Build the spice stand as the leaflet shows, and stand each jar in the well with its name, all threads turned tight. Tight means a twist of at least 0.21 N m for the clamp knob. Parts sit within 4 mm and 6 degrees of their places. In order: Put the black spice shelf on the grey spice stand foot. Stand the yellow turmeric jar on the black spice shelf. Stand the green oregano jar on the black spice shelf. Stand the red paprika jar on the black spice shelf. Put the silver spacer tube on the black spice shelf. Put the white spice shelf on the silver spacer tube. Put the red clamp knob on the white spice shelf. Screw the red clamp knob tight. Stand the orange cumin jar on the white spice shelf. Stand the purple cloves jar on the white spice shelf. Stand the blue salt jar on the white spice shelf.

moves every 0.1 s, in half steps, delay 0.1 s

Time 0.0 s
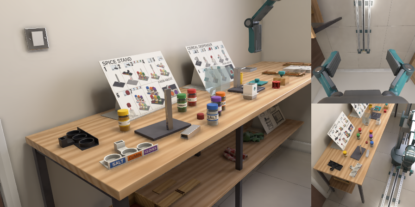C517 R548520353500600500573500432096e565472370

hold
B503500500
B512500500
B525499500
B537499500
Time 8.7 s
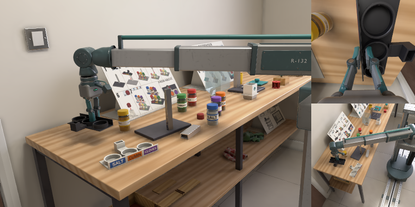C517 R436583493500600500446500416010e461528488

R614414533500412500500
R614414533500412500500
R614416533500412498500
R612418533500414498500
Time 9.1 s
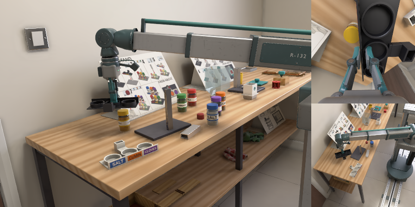C517 R457568499499600500497500400010e481515493

R605422529502418500500
R591434526502430500500
R573446521500442500500
R551460516500458498500
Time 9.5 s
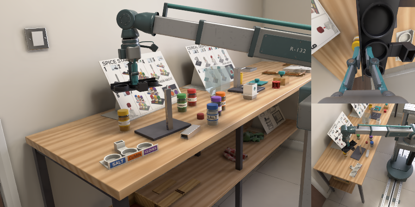C517 R476554504499600500545501411010e499503497

R533474511500472498500
R516486505
hold
hold
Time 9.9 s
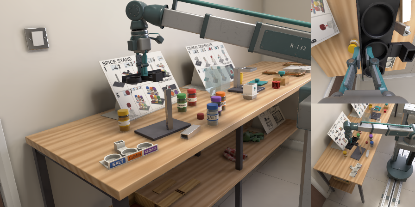C517 R483548506500600500563500422010e506498499

R500500500
hold
R502500500
R512504501
R526508501498500500500
R538520502
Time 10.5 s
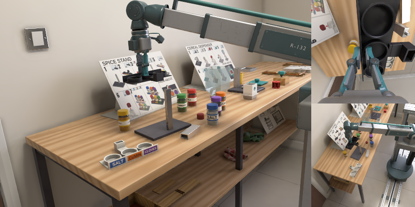C517 R484548506500600500563500422010e507498499

R542530502
R530538503
R516538501
R504536500
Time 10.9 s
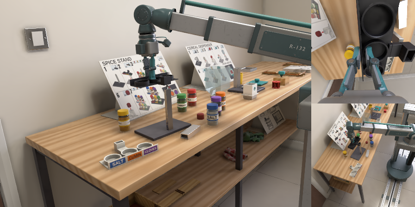C517 R490553507500600499563500422010e513503500

R500536500
R500548500
R500562500
R500576500
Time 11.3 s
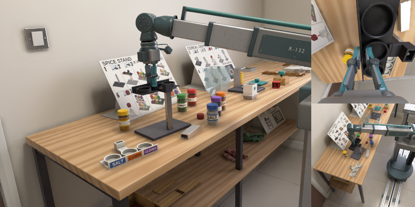C517 R491560507500600499563500422010e514509500

R500582500
R500582500
R500582500
R500582500
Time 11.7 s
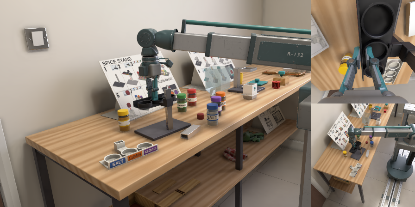C517 R491575507500600499563500422010e514521500

R500582500
R500576500
R502566500
R502548500
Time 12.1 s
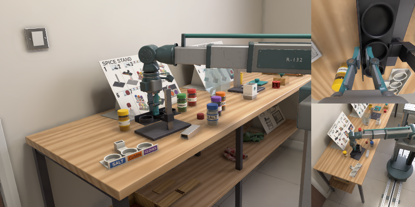C517 R490589507500600499563500422010e514534500

R500530500
R500516500
hold
hold
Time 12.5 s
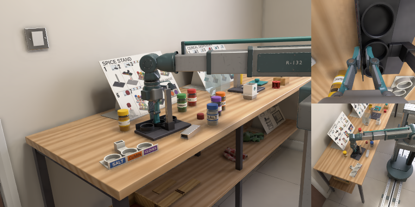C517 R491596507500600500563500422010e514540499

R500500500500500500500
hold
hold
hold
R500500500500500500516
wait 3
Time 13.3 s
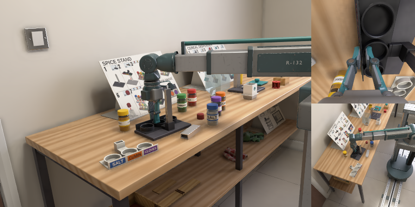C517 R491596507500600500563500422012e514540499

hold
hold
hold
R500488500
R500474500
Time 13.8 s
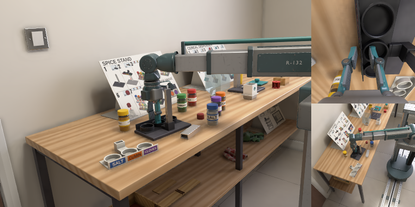C517 R491596507500600500563500422026e514540499

R488446499498504500500
R468422497498512500540
R430418495500526500500
R391430491502538500500
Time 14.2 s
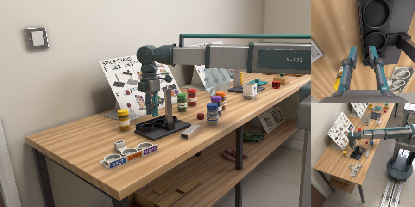C517 R487586507500600499559499419027e512533500

R373446490502544500500
R375458490500542500500
R404468492500534500500
R436478495500524500500
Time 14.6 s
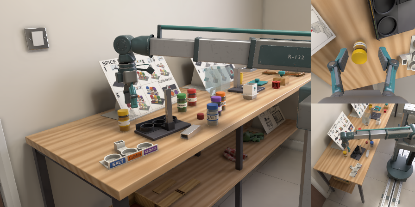C517 R466576505500600500537500407066e493523499

R466488498
R486496499500506500500
hold
hold
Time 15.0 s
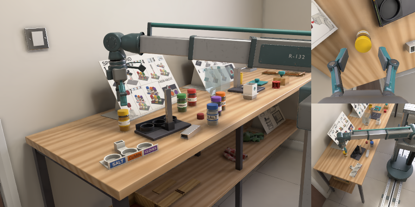C517 R460574505500600500529500404066e484520498

hold
R500512500
R500524500
R500546500
R498560500
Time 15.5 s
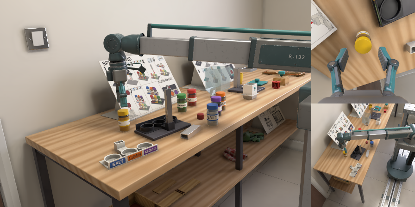C517 R460576504500600500529500404066e484522498

R498558500
R500544500500500500460
R500524500500500502460
R500512500500500502460
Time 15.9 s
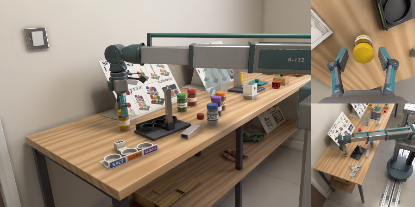C517 R460586504500600500529500404066e484530498

hold
R500502500500500500460
R500500500500500500460
R500500500500500500490
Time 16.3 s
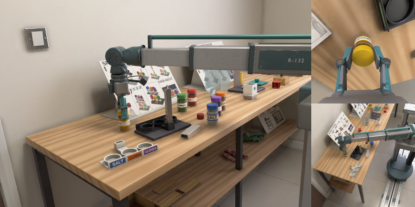C517 R460587505499600500529500404044e484532498

R500500500500500500490
R500500500500500500490
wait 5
R500488500
R502474500
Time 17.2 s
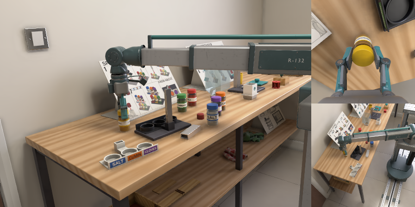C517 R460587505499600500529500404044e484532498

R510448500500504500500
R524430497500510500500
R554432496500522500500
R588448492500536500500
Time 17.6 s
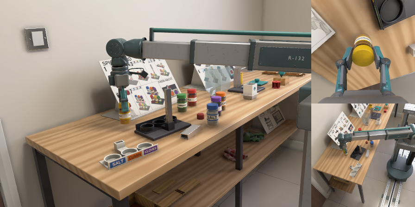C517 R462578504499600500525500403044e486525498

R614466491500548500500
R626476490500554500500
R618482491500550500500
R600486493500542498500
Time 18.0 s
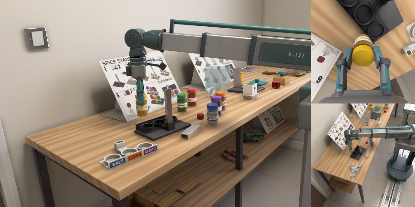C517 R482572503499600500497500400044e503519496

R572492495500530498500
R546494496500520498500
hold
R508498500500504500500
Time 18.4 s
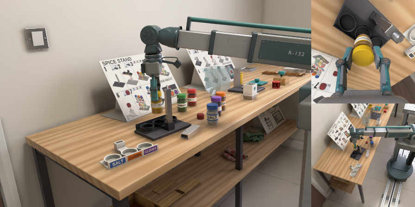C517 R494570502500600500479500402044e518518495

hold
hold
hold
R500510500
R500522500
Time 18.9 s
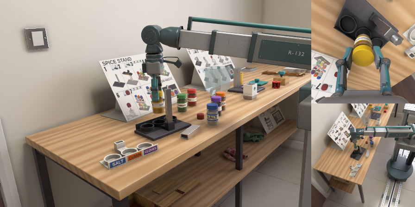C517 R495570502500600500478500403044e519517495

R500538500
R500548500
R500548500
R500538500
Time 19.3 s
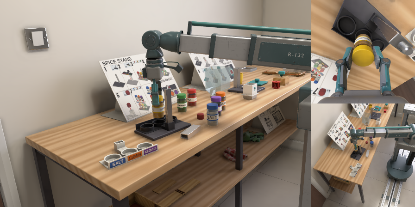C517 R495576502500600500478500402044e519522494

R500528500
R500522500
hold
R500506500
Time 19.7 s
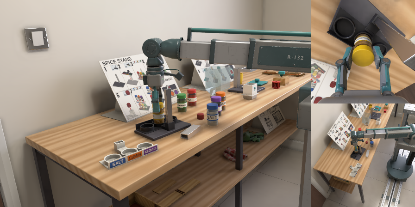C517 R495582502500600500478500402044e519528494

hold
hold
R500500500500500500513
hold
hold
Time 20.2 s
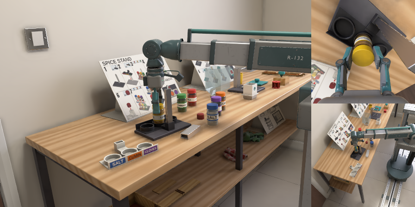C517 R495583502500600500478500402044e519528494

hold
hold
hold
R500498500
R500488500
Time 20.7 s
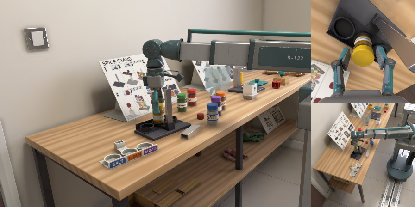C517 R495583502500600500478500402057e519528494

R500474500
R500458500500504500500
R498448500500510500500
R488446495500522498500
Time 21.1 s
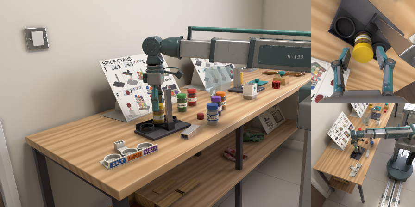C517 R495579502500600501477500403057e519525494

R469452487500532500509
R437472475500544500500
R406494462500552500500
R384510453500558500500
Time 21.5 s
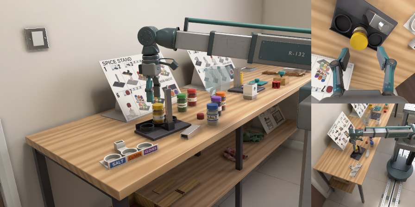C517 R490570500500600501460500408065e514518493

R376516450500558500500
R386516453498554500500
R404514460498546500500
R431510471498532502500
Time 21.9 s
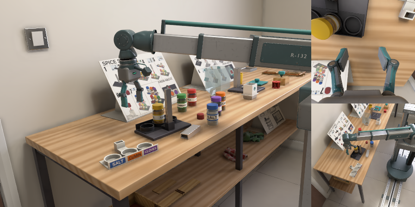C517 R469573491501600501431501427066e493519486

R455506482500522502500
R478504491
hold
hold
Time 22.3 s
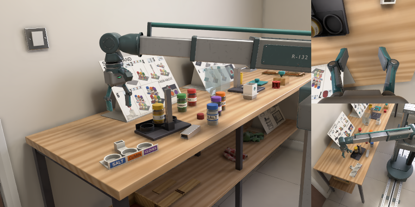C517 R459574487500600500420500440066e483520483

hold
hold
B495500500
B485500500
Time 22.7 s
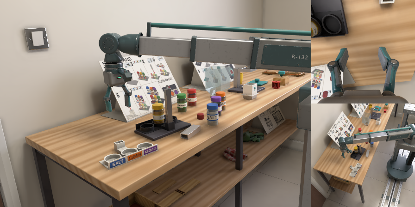C517 R459574487500600500420500440066e483520483

B474501500
B465501500
B457500499
B449501499
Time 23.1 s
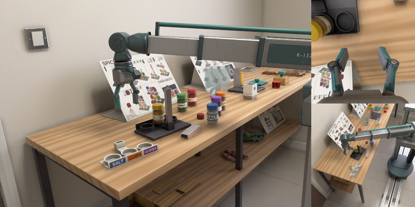C517 R467574496500600500420500440066e490520490

B442502500
B438501500
B435501499
B433502499
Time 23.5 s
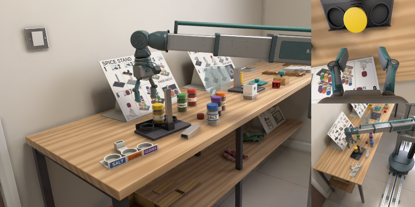C517 R486574515500600500420500440066e508520508

B433501500
B436501500
B439501499
B444501499
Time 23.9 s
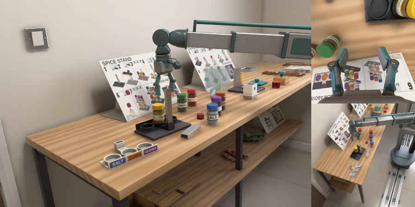C517 R506574536500600500420500440066e528520529

B450501500
B458501500
B467501500
B477500500
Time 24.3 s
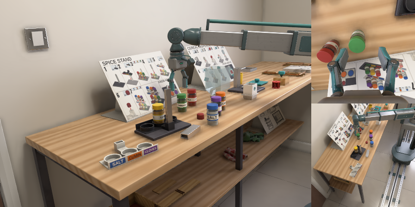C517 R521574551500600500420500440066e544520545

B487500500
hold
hold
hold
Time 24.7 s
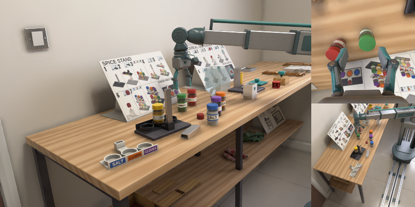C517 R524574555500600500420500440066e549520550

hold
hold
hold
R496510494
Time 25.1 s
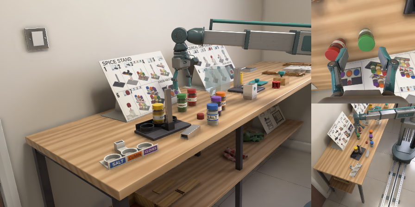C517 R524574554500600500420500440066e548520550

R494522490
R491544488
R494560492
R496558496
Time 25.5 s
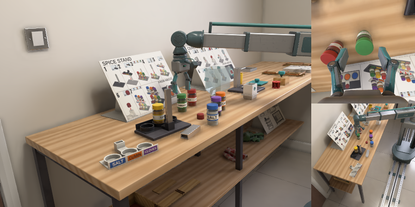C517 R523579553500600500420500440066e548524549

R500546498500498500460
R500526500500498500460
R500514500500500500460
R500506500500500500460
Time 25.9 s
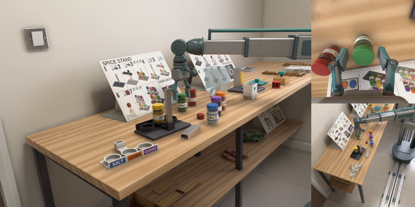C517 R523587553500600500420500440060e547531549

R500502500500500500460
R500500500500500500460
R500500500500500500490
R500500500500500500490
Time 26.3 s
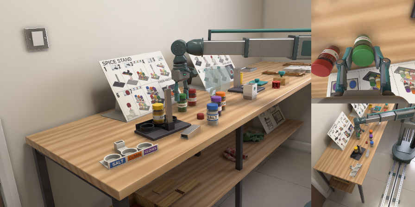C517 R522587553500600500420500440044e547532549

R500500500500500500490
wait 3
R500486500
R500468498
R494440490500504500500
R485418475500510500500
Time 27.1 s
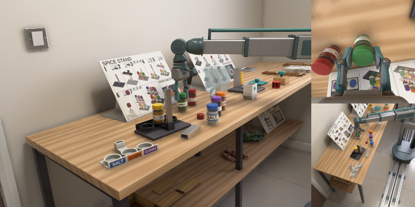C517 R522585553500600500420500440044e547530549

R463416444500522500500
R443428413500532500500
R428440390500540500500
R422446382500542500500
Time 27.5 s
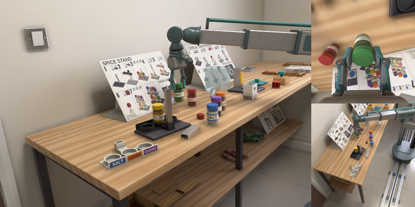C517 R517571544500600500414500449044e542518541

R422446380500544500500
R422448380498544500500
R422450380498544500500
R422448380500544500500
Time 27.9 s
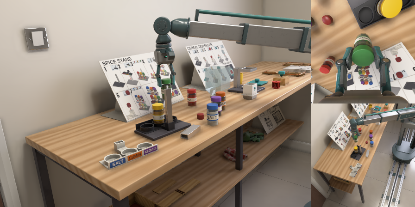C517 R503562523500600501403501474044e527509522

R422450382500544500500
R426458388500544500500
R439488407500542500500
R457518432500538502500
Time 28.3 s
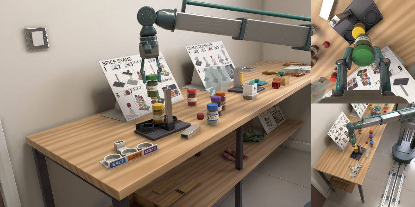C517 R489553502501600501400501501044e513501504

R476536461500530502500
R489536483498520502500
R498524494498510500500
R500510500
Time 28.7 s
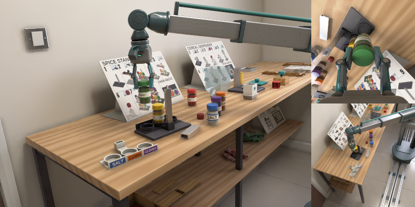C517 R483558492500600501402500521044e508505495

hold
hold
R500510500
R500526500
